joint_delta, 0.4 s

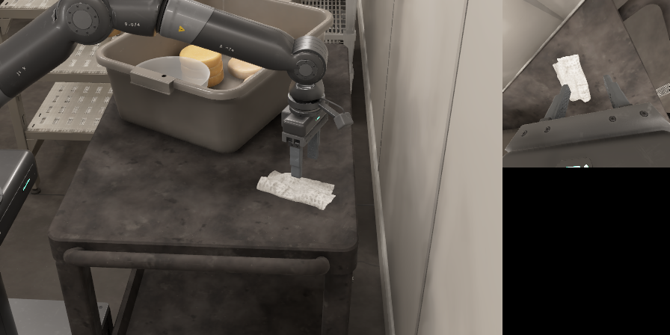R joints -5 49 -9 59 7 72 21, 784 9 942, 0 0 -100, -41 -91 0, 64. Camera 795 -1216 1781, -8 82 -57, 100 8 -2

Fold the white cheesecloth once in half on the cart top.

R470561502440504499549454
